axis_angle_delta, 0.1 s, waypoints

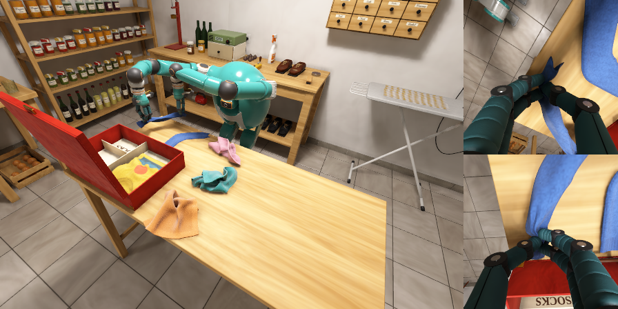R 602 -250 96, 0 1 -100, -1 100 1, 0, tips 0 -7 145, 12 4 146, -12 3 147. L 426 -151 96, -1 0 -100, 86 51 -1, 0, tips 0 9 145, 12 -3 147, -12 -3 146. Base. Camera 1271 660 714, -68 -37 -63, -51 86 5

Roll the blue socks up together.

right position: -0.2 2.2 0.0; rotation: 0.00 0.05 -1.00 2.0; thumb: 0.0 2.6 -1.6; index: 0.0 -2.0 -1.1; middle: 0.0 -2.2 -1.2
left position: -0.6 2.0 0.0; rotation: 0.00 0.00 1.00 1.4; thumb: 0.0 -2.6 -1.5; index: 0.0 2.2 -1.3; middle: 0.0 1.9 -1.1
base: 0.1 0.0 0.0
